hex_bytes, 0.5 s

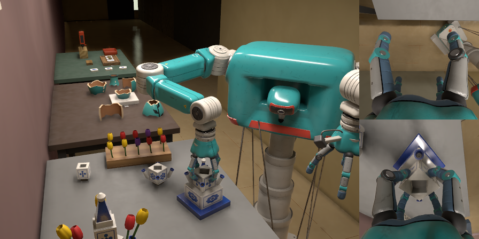R 74 569 882, 0 100 0, 57 0 -82, 50, tips 0 -31 123, 31 0 123, 0 32 123, -32 0 123. L 376 430 652, 0 100 0, -89 0 45, 126, tips 0 73 123, 73 0 123, 0 -73 123, -73 0 123. Base. Camera 679, 0 40 92, 100 0 0

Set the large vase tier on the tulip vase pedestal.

7FA7F176280080080085B8006D085A97F80088080097888267F800880800800800800800800000800800800800800800800800800800800800800800800
